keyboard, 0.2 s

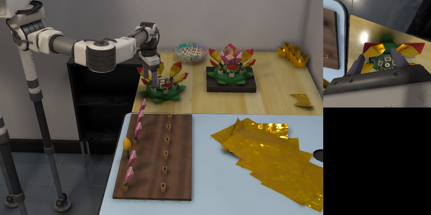R -73 855 1571, 0 100 0, -44 0 90, 75. Base. Camera 942, -1 54 84, 100 3 0

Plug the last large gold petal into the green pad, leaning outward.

> a3 s3 e19
